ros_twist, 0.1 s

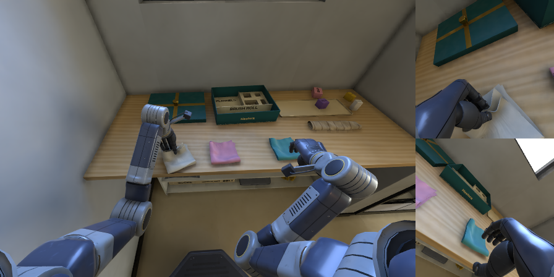R 418 -337 948, 24 -19 -95, 96 -7 26, 50, tips 15 14 125, 21 79 125, 4 80 125, -13 79 122, -27 82 109. L 544 117 868, -30 -18 -94, -90 -27 34, 0, tips 14 -38 125, 18 -52 126, 4 -51 126, -12 -47 122, -28 -49 109. Base. Camera 112 -4 1414, 67 -4 -74, -5 -100 0

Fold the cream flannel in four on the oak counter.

right_twist: {linear: {x: 0.000, y: 0.000, z: 0.000}, angular: {x: 0.00, y: 0.00, z: 0.00}}
right_gripper: {position: 0.050}
right_thumb: {thumb_x: 0.000, thumb_y: 0.000, thumb_z: 0.000}
right_index: {index_x: 0.000, index_y: 0.000, index_z: 0.000}
right_middle: {middle_x: 0.000, middle_y: 0.000, middle_z: 0.000}
right_ring: {ring_x: 0.000, ring_y: 0.000, ring_z: 0.000}
right_little: {little_x: 0.000, little_y: 0.000, little_z: 0.000}
left_twist: {linear: {x: 0.000, y: 0.000, z: 0.000}, angular: {x: 0.00, y: 0.00, z: 0.00}}
left_gripper: {position: 0.001}
left_thumb: {thumb_x: 0.000, thumb_y: 0.000, thumb_z: 0.000}
left_index: {index_x: 0.000, index_y: 0.000, index_z: 0.000}
left_middle: {middle_x: 0.000, middle_y: 0.000, middle_z: 0.000}
left_ring: {ring_x: 0.000, ring_y: 0.000, ring_z: 0.000}
left_little: {little_x: 0.000, little_y: 0.000, little_z: 0.000}
cmd_vel: {linear: {x: 0.000, y: 0.000}, angular: {z: 0.00}}
